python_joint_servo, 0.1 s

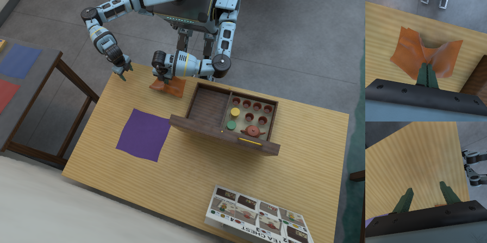R joints 129 47 -90 105 95 -93 -22, 515 -231 81, -1 0 -100, -99 17 1, 68. L joints 117 14 -78 96 84 -101 80, 492 10 66, 2 -1 -100, 0 100 -1, 2. Torso joints 313. Base. Camera 1070 459 1222, -30 -22 -93, -33 94 -11
right.servo_j([2.246, 0.820, -1.567, 1.824, 1.660, -1.625, -0.391])
right.gripper.move(0.068)
left.servo_j([2.038, 0.245, -1.354, 1.668, 1.464, -1.759, 1.400])
left.gripper.move(0.002)
torso.move(0.313)
base.move(0.000, 0.000, 0.000)

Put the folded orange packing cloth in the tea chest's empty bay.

left.servo_j([2.076, 0.243, -1.347, 1.660, 1.500, -1.772, 1.401])
left.gripper.move(0.001)
